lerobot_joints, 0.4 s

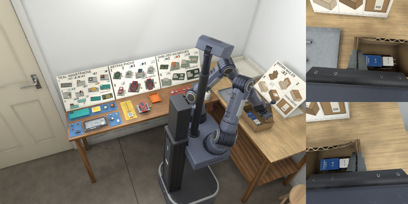R joints -61 46 -49 115 -38 1 62, 524 -76 158, 63 0 -77, -1 -100 0, 2. L joints -58 43 -55 119 -60 -6 75, 523 129 160, 64 -1 -77, -3 -100 -2, 2. Torso joints 525. Base. Camera -626 -873 1423, 23 68 -70, 94 -33 -1
{"right_j1.pos": -60.6, "right_j2.pos": 46.0, "right_j3.pos": -48.9, "right_j4.pos": 115.3, "right_j5.pos": -38.2, "right_j6.pos": 1.4, "right_j7.pos": 62.0, "right_grip.pos": 2, "left_j1.pos": -57.8, "left_j2.pos": 43.5, "left_j3.pos": -55.0, "left_j4.pos": 119.0, "left_j5.pos": -60.2, "left_j6.pos": -6.2, "left_j7.pos": 75.0, "left_grip.pos": 2, "t1.pos": 525.3, "forward.pos": 0.0, "left.pos": 0.0, "turn_left.pos": 0.0}

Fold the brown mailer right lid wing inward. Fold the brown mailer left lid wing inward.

{"right_j1.pos": -61.4, "right_j2.pos": 47.0, "right_j3.pos": -50.0, "right_j4.pos": 115.9, "right_j5.pos": -37.9, "right_j6.pos": 0.0, "right_j7.pos": 62.5, "right_grip.pos": 0, "left_j1.pos": -57.8, "left_j2.pos": 43.5, "left_j3.pos": -54.8, "left_j4.pos": 119.1, "left_j5.pos": -60.1, "left_j6.pos": -5.4, "left_j7.pos": 74.7, "left_grip.pos": 0, "t1.pos": 525.3, "forward.pos": 0.1, "left.pos": 0.0, "turn_left.pos": 0.0}
